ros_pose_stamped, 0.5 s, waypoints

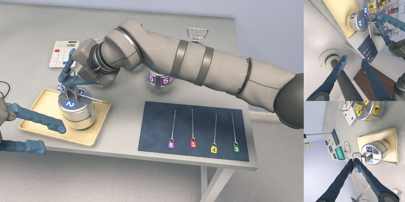R 566 409 1005, 30 69 -66, -26 -60 -75, 0. L 381 418 1024, 27 -51 -82, 38 -72 58, 50. Camera 98 222 1490, 62 -5 -79, -7 -100 1
right_pose: {position: {x: 0.5656, y: 0.4090, z: 1.0045}, orientation: {x: -0.892, y: 0.182, z: -0.083, w: 0.406}}
right_gripper: {position: 0.0000}
left_pose: {position: {x: 0.3808, y: 0.4178, z: 1.0238}, orientation: {x: 0.925, y: 0.230, z: 0.072, w: 0.293}}
left_gripper: {position: 0.0500}

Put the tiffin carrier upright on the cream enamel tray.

right_pose: {position: {x: 0.5656, y: 0.4092, z: 0.9944}, orientation: {x: -0.893, y: 0.176, z: -0.083, w: 0.406}}
left_pose: {position: {x: 0.3808, y: 0.4175, z: 1.0238}, orientation: {x: 0.925, y: 0.229, z: 0.071, w: 0.294}}
